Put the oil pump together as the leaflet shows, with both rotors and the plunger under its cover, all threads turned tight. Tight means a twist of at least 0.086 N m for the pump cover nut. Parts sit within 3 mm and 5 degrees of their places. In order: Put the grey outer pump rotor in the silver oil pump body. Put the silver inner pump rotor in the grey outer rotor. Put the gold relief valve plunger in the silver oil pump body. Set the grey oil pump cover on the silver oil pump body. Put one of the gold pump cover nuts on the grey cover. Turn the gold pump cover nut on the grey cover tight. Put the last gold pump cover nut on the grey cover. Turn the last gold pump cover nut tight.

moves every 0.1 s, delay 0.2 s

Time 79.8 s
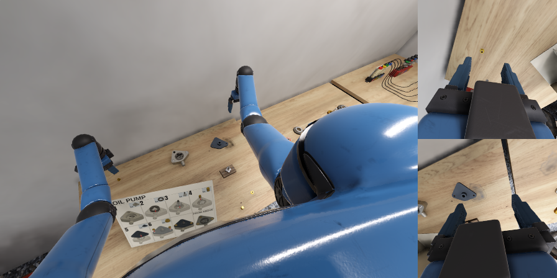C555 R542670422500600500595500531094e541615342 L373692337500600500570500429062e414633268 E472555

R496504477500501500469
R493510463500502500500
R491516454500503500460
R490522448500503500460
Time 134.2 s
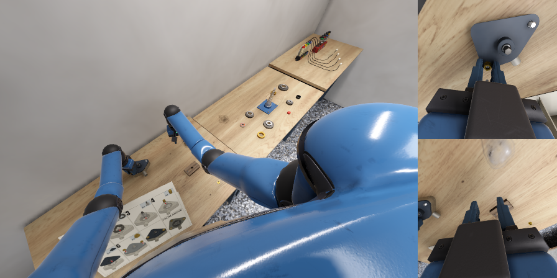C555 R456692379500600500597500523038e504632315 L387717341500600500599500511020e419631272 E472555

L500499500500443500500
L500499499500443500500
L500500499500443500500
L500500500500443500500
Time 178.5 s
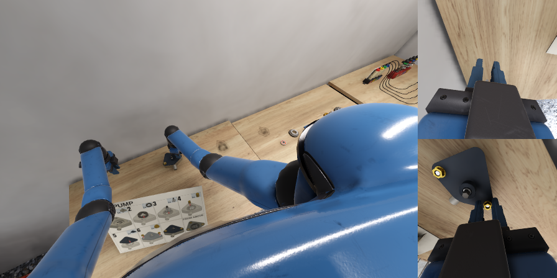C555 R452717369500600500493500600020e502634311 L373702337500600500519500402020e414632269 E472555

R500500500500443500500
R500500500500443500500
R500499499500443500500
R500499499500443500500
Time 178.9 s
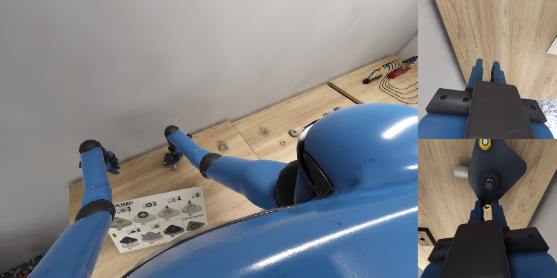C555 R452717369500600500419500559020e502633311 L373702337500600500519500402020e414632269 E472555

R500500500500449500480
R500500500500470500500
hold
R501499500501499500500
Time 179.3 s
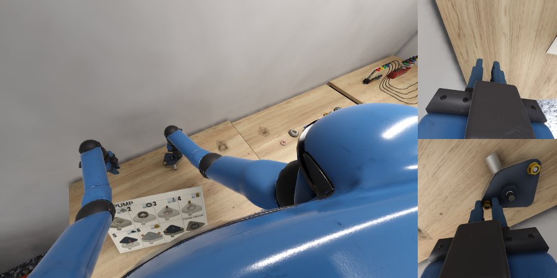C555 R452717369500600500401500485020e502633311 L373702337500600500519500402020e414632269 E472555

R500500499
R500500500500500500500
R500500499500505500500
R500500500500527500500
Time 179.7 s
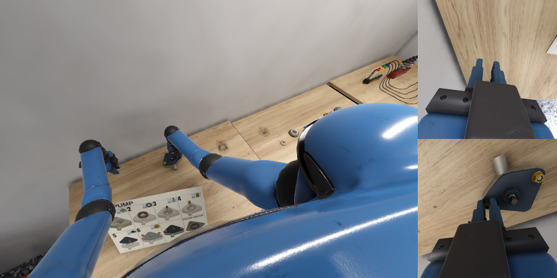C555 R452717369501600500402501482012e502634311 L373702337500600500519500402020e414632269 E472555

R500500500500548500500
R500500500500555500500
R500500500500556501500
R500500500500557501500
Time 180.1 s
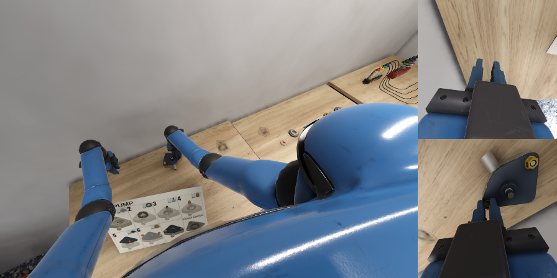C555 R452717369501600500405501531012e502634311 L373702337500600500519500402020e414632269 E472555

R500500500500557500500
R500500500500557500500
R500500500500557500500
R500500500500557500500
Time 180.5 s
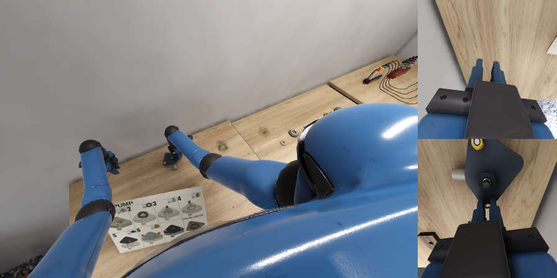C555 R452717369500600500462500592012e502634311 L373702337500600500519500402020e414632269 E472555

R500500500500557500500
R500500500500557500500
R500500500500557500500
R500500500500557500500
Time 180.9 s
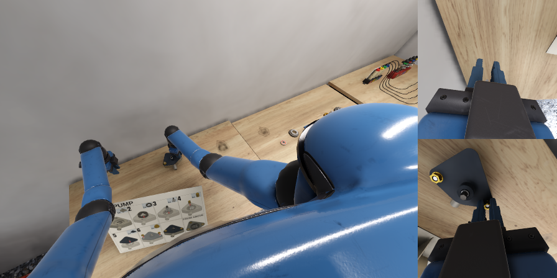C555 R453717369500600500546500589012e502634311 L373702337500600500519500402020e414632269 E472555

R500500500500557500500
R500500500500557500500
R500500500500558500500
R500500500500558500500
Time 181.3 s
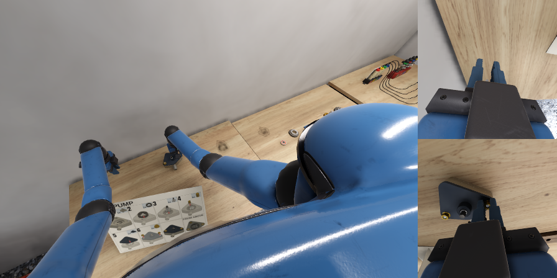C555 R452717369500600500598500522012e502634311 L373702337500600500519500402020e414632269 E472555

R500500500500557500500
R500500500500557500500
R500500500500557500500
R500500500500557500500
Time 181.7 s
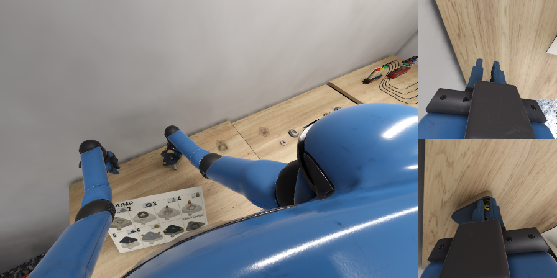C555 R452718369500600500579500439012e502634311 L373702337500600500519500402020e414632269 E472555

R500500500500557500500
R500500500500557500500
R500500500500551500500
R500500500500530500500
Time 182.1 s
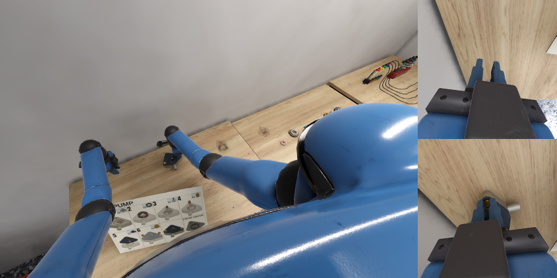C555 R452718369500600500493500400012e502634311 L373702337500600500519500402020e414632269 E472555

R500500500500510500500
hold
hold
R500500500500500500510
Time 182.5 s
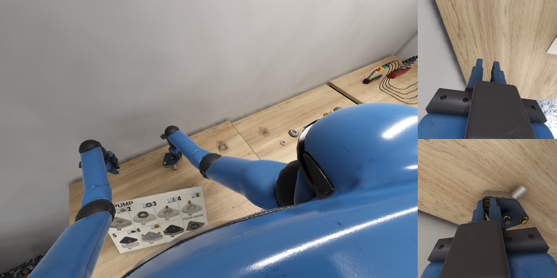C555 R452718369500600500466500406012e502634311 L373702337500600500519500402020e414632269 E472555

R500500500500500500508
hold
hold
R500499500500494500500
R501499499500473500500
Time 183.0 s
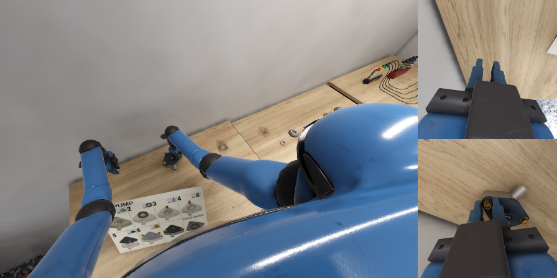C555 R452718369500600500466500406022e502634311 L373702337500600500519500402020e414632269 E472555

R501500499500453500500
R500500499500445500500
R500499500500443500500
R500500500500443500500
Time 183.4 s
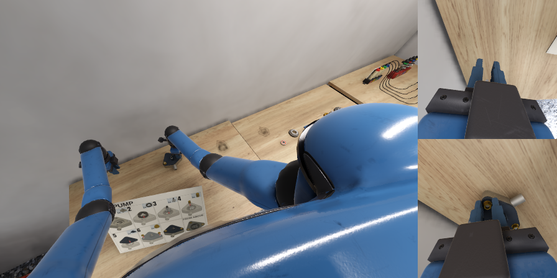C555 R453718369500600500515500401020e502634311 L373702337500600500519500402020e414632269 E472555

R500500500500443500500
R500499500500443500500
R501499500500443500500
R501500500500443500500
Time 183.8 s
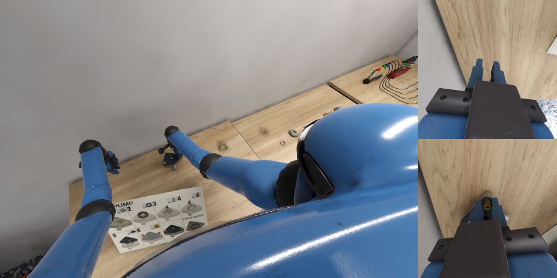C555 R452718369500600500585500448020e502634311 L373702337500600500519500402020e414632269 E472555

R500500500500443500500
R500500500500443499500
R500500499500443499500
R500499499500443500500
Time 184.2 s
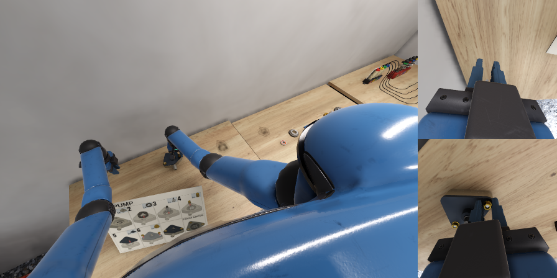C555 R452718369500600500595500532020e502634311 L373702337500600500519500402020e414632269 E472555

R500499500500443500500
R500500500500443500500
R500500500500443500500
R501500500500443500500
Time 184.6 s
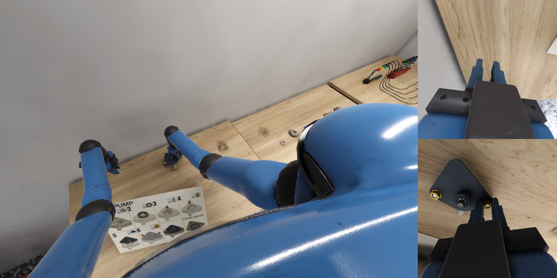C555 R452718369500600500537500593020e502634311 L373702337500600500519500402020e414632269 E472555

R500500500500443500500
R500499500500443500500
R500499500500443500500
R500500499500443500500
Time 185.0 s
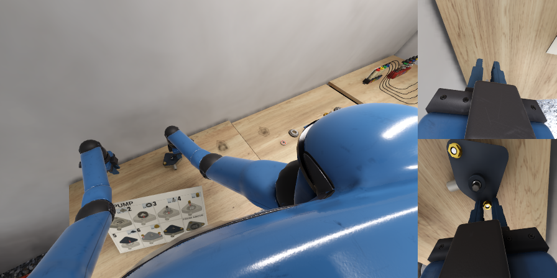C555 R452718369500600500452500588020e502634311 L373702337500600500519500402020e414632269 E472555

R500500499500443500500
R500500500500443500500
R500500500500449500480
R500499500500470500500
